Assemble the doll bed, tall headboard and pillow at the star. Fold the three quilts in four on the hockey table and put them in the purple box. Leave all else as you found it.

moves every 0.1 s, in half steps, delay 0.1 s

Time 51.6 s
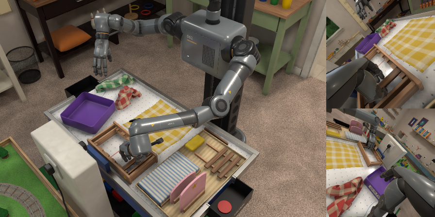C544 R423718560500600500482500402096t517487622i529606623m506607625r482607621e459717652 L462757445500600500561500421023t517475623i525434624m506435624r486437622e547710471

L500474500
L504456500t500499500m500499500r500498500
L514450502i500499500r499494500
L541460501500498500500m500498500r500495500
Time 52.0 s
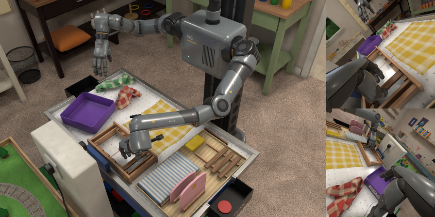C544 R423718560500600500483500402096t517487622i529606623m506607625r482607621e459717652 L462750445500600500561500421024t517475623i525434624m506434624r486436622e548709470

L571478502
L589492501500496500500i500499500
L591498502r500500499
L591502502502498499500
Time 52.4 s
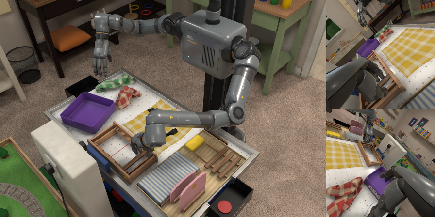C544 R423718560500600500483500402096t517487622i529606623m506607625r482607621e459717652 L477746445500600499563499422025t517474623i525433624m506432624r486432622e563716466

L590502503502498499500
L589502501502496499500
L589500501502496499500
L589500501502496499500
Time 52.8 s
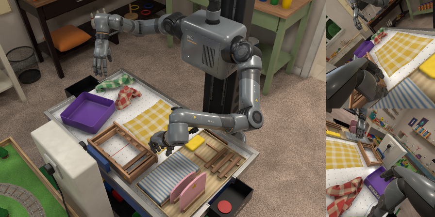C544 R423718560501600500483500402096t517487622i529606623m506607625r482607621e459717652 L496746446500600499565500424025t517474623i525433624m506432624r486432621e582723465

L590502503
L590502503502498499500
L589500501502498499500
L589500501502496499500
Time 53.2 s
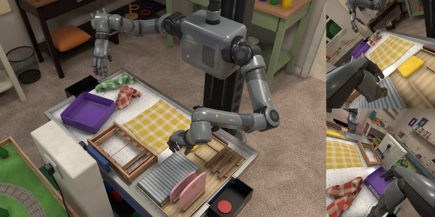C544 R423718560501600500483500402096t517487622i529606623m506607625r482607621e459717652 L515746447499600500567500425025t517474623i525433624m506432624r486432621e600726467

L589502501
L589502501
L589500501500496500500
L589504501
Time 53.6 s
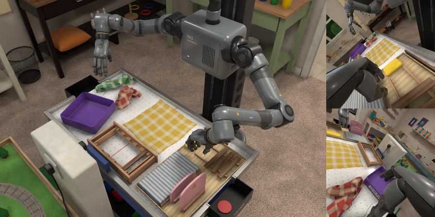C544 R423718560501600500483500402096t517487622i529606623m506607625r482607621e459717652 L535746447499600500568500427025t517474623i525433624m506432624r486432621e616726473

L582510502501496497500e571480533
L555528501501498497500e556472521
L527544500e531486516
L508544498
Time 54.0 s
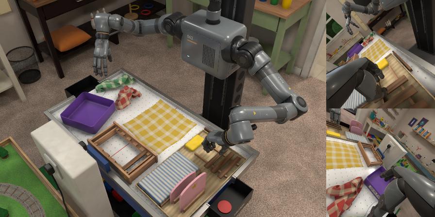C544 R423718560500600500483500402096t517487622i529606623m506607625r482607621e459717652 L549750448500600500570500429025t517474623i525433624m506432624r486432621e631722480

L502534499
L500518500
hold
hold
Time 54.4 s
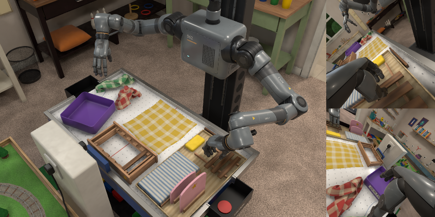C544 R423718560500600500482500402096t517487622i529606623m506607625r482607621e460717652 L550756448500600500570500429025t517474623i525433624m506432624r486432621e632723482

hold
L500500500
L500502500
L500506500
L500508500
L499508503
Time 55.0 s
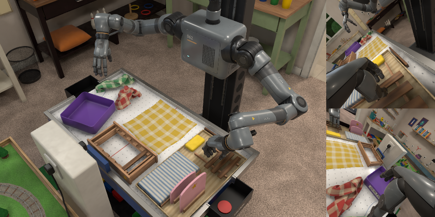C544 R423718560500600500482500402096t517487622i529606623m506607625r482607621e460717652 L550757448500600500570500429025t517474623i525433624m506432624r486432621e632724482

L497508504
L496506505
L494504505
L494504505
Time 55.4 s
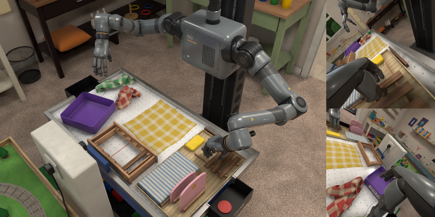C544 R423718560500600500482500402096t517487622i529606623m506607625r482607621e460717652 L549759449500600500570500429025t517474623i525433624m506432624r486432621e632724482

L496506505
L496506505
L497506504
hold
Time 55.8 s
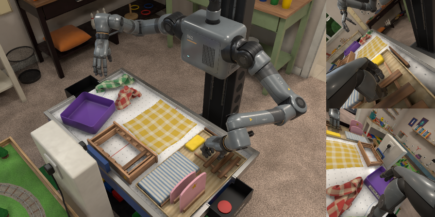C544 R423718560500600500483500402096t517487622i529606623m506607625r482607621e460717652 L548760450500600500570500429025t517474623i525433624m506432624r486432621e631725483

hold
L500500500
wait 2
Lt500496500i500504500m500504500r500504500
hold
Lt500496500i500504500m500504500r500504500
Lt500494499m500501500
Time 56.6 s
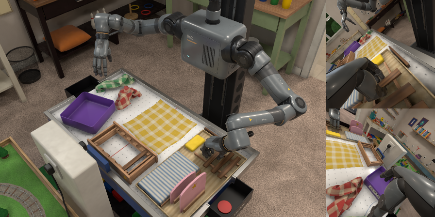C544 R423718560500600500482500402096t517487622i529606623m506607625r482607621e460717652 L548760450500600500570500429020t517472623i525435624m506435624r486435621e631725483

Lt501486496i499507498m500503499r500504500
Lt502479493i499511496m500505498
Lt502483495i499510497
Lt502485495i499510497m500506498r500503499
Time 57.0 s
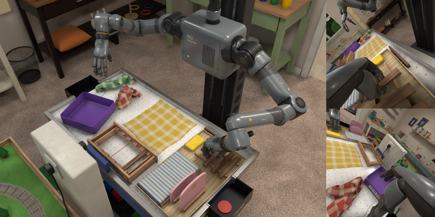C544 R423718560500600500482500402096t517487622i529606623m506607625r482607621e460717652 L548760450500600500570500429015t517468623i525437624m506436624r486438621e631725483

Lt502486496m500505498
Lt502488496i499509497
Lt501489497i499508498m500504499r500502500
L500494500t501490497i499507498m500503499r500501500
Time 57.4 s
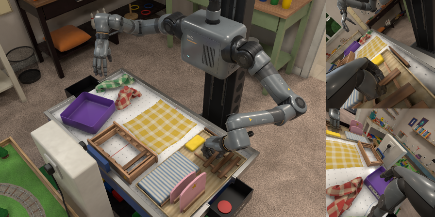C544 R423718560500600500482500402096t517487622i529606623m506607625r482607621e460717652 L548760450500600500570500429015t517468623i525437624m506437624r486438621e631725483

L500482500t501490497
L500466500t501491498i500506498r500502499
L498452501t501492498m500502499
L482446500
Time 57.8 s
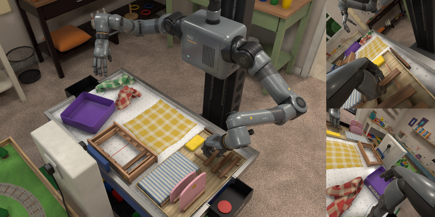C544 R423718560500600500482500402096t517487622i529606623m506607625r482607621e460717652 L548756450500600500570500429015t517469623i525437624m506437624r486438621e631724482

L454452503i500505499r500501500
L431466502
L418484502
L411496503
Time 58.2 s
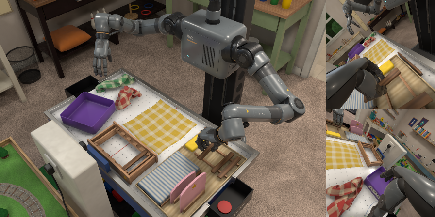C544 R423718560500600500483500402096t517487622i529606623m506607625r482607621e460717652 L540747450500600500570500428016t517469623i525437624m506437624r486439621e625722476

L410498504
L411498503501502502500
L411498503
L412498505t500493498
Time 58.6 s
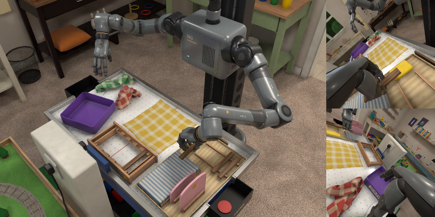C544 R423718560500600500482500402096t517487622i529606623m506607625r482607621e460717652 L520746450501600500569500428016t517469623i525437625m506437624r486439621e610722468

L412498505
L411498503
L411498503i500504499
L411498503
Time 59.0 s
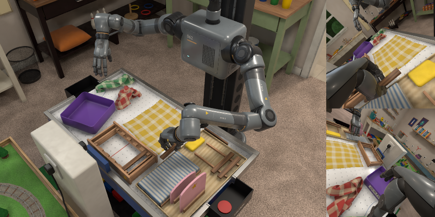C544 R423718560500600500482500402096t517487622i529606623m506607625r482607621e460717652 L501746451500600501569500428016t517470623i525437625m506437624r486439621e593722465

L411498503
L412498505
L414498504
L413502502
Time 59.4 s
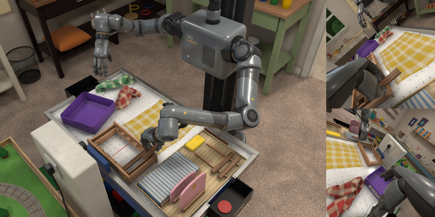C544 R423718560500600500482500402096t517487622i529606623m506607625r482607621e460717652 L482745452501600501569500428016t517470623i525437625m506437624r486439621e575719464

L413508502
L420514501
L435522500
L451522501
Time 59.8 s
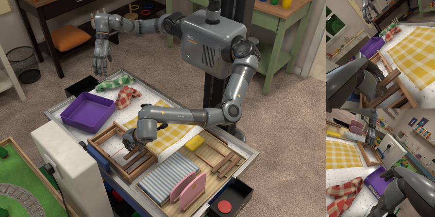C544 R423718560500600500482500402096t517487622i529606623m506607625r482607621e460717652 L462747452501600501569500428016t517470623i525437625m506437624r486439621e553712469

L466520500
L479512499
L491506500
hold
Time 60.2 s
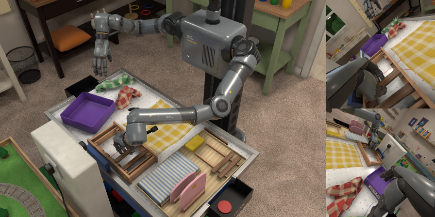C544 R423718560500600500482500402096t517487622i529606623m506607625r482607621e460717652 L455751452500600500569500428016t517470623i525437625m506437624r486439621e548710471

hold
L501502502500504500500
L499502503500506500500
L499502503
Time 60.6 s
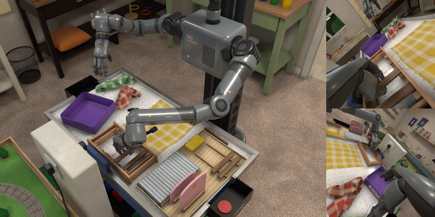C544 R423718560500600500483500402096t517487622i529606623m506607625r482607621e460717652 L455751452500600500568500426016t517470623i525437625m506437624r486439621e548710471

hold
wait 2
L500500500
L500502500
L500506500
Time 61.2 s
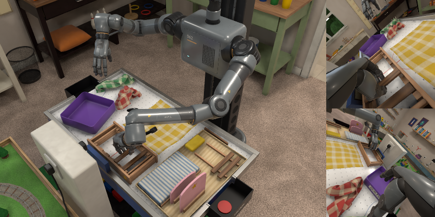C544 R423718560500600500483500402096t517487622i529606623m506607625r482607621e460717652 L455752452500600500567500426016t517470623i525437625m506437624r486439621e547710471

L500510500
L500512500
L500512500
L500510500
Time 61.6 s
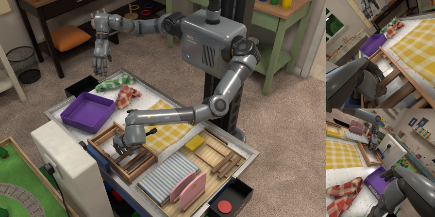C544 R423718560500600500482500402096t517487622i529606623m506607625r482607621e460717652 L455754452500600500567500426016t517470623i525437625m506437624r486439621e547711472

L500510500
L500512500
L500512500
L500510500
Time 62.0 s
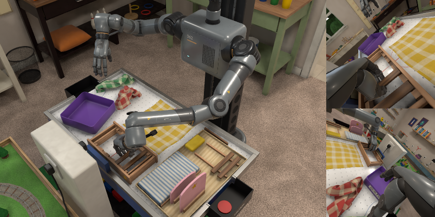C544 R423718560500600500482500402096t517487622i529606623m506607625r482607621e460717652 L455756452500600500567500426016t517470623i525437625m506437624r486439621e547711472

L500506500
L500506500t501492498i500505498m500501500r500502499
L500500500t501491498
hold
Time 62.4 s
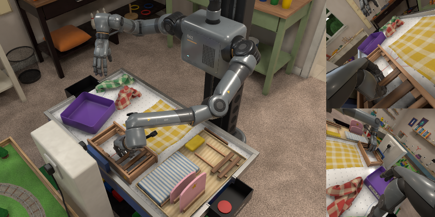C544 R423718560500600500483500402096t517487622i529606623m506607625r482607621e460717652 L455757452500600500567500426016t517470623i525437624m506437624r486439621e546711473

Lr500501500
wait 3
Lt501495499i500503500
Lt500499500i500501500m500501500r500501500
Lt500501500i500499500m500499500r500499500
Lt500502500i500498500m500498500r500498500
Lt500502500i500498500m500497500r500497500
Lt500502500i500498500m500497500r500497500
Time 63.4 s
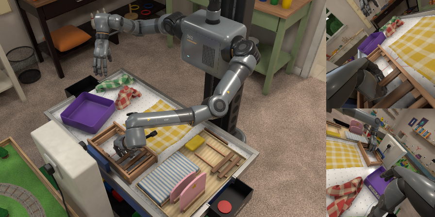C544 R423718560500600500482500402096t517487622i529606623m506607625r482607621e460717652 L455757452500600500567500426020t517471623i525435625m506436624r486437621e547711473

Lt500502500m500497500r500496500
Lr500496500
Li500499500
Lt500501500
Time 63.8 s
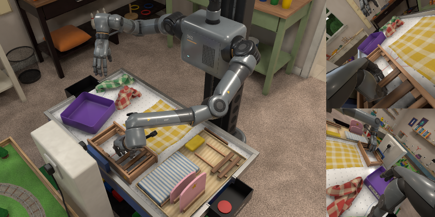C544 R423718560500600500482500402096t517487622i529606623m506607625r482607621e460717652 L455757452500600500567500426024t517473623i525433624m506432624r486433621e547711473

hold
hold
L500486500
L502472499
L506456499
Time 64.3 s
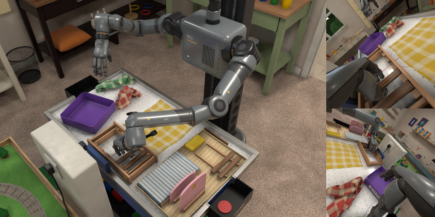C544 R423718560500600500483500402096t517487622i529606623m506607625r482607621e460717652 L455754452500600500567500426025t517474623i525433624m506432624r486432621e547711472

L517450498
L545462495
L573480493500498500500
L589494490
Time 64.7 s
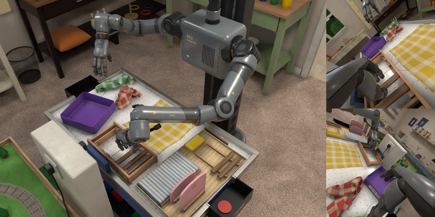C544 R423718560501600500482500402096t517487622i529606623m506607625r482607621e460717652 L461747452500600500567500426025t517474623i525433624m506432624r486432621e552711469

L594498490
L592500490
L589502490
L591502489502498499500
